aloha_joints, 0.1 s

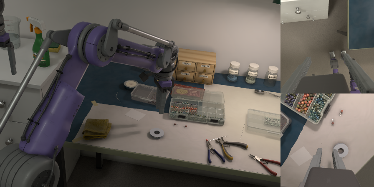R joints 23 42 111 3 83 39, 540 -415 85, -1 1 -100, -88 -48 0, 25. L joints -3 6 103 0 82 3, 427 151 230, 0 0 -100, 0 -100 0, 80. Torso joints 287. Camera -555 -506 838, 84 13 -53, 18 -98 5
[-0.057, 0.108, 1.794, -0.007, 1.435, 0.058, 1.00, 0.394, 0.734, 1.931, 0.059, 1.455, 0.677, 0.31, 0.287]

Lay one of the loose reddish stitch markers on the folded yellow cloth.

[-0.057, 0.108, 1.794, -0.008, 1.435, 0.057, 1.00, 0.440, 0.828, 1.883, 0.057, 1.446, 0.640, 0.31, 0.287]
